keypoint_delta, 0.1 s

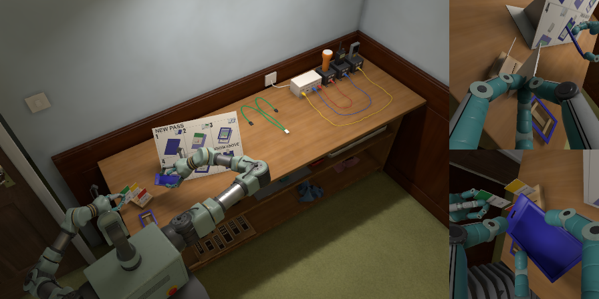R -366 1418 1096, -84 55 -3, 55 84 2, 55, tips 0 -30 144, 35 15 146, -35 15 146. L -569 1446 1012, 56 44 70, 55 -83 7, 0, tips 0 7 146, 7 -5 146, -6 -3 146. Base. Camera 1569, -5 75 66, 100 7 0

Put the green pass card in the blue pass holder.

R500500500509513501492488500t500500500i487497497m513498497 L498499499501499499501499499t500490494i487508492m514508491 B500500500
